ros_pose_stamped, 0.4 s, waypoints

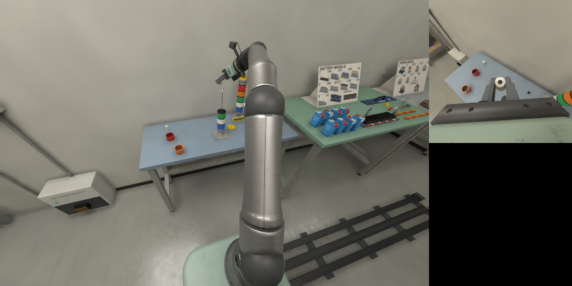R 745 -107 1116, 58 51 -63, 65 -76 -1, 21. Base. Camera 12 127 1395, 70 -20 -69, -27 -96 0
pose: {position: {x: 0.7447, y: -0.1068, z: 1.1158}, orientation: {x: -0.847, y: -0.313, z: -0.401, w: 0.152}}
gripper: {position: 0.0207}
base: {forward: 0.0000, left: 0.0000, turn_left: 0.000}

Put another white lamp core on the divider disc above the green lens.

pose: {position: {x: 0.7443, y: -0.1247, z: 1.1162}, orientation: {x: -0.852, y: -0.309, z: -0.395, w: 0.146}}
gripper: {position: 0.0109}
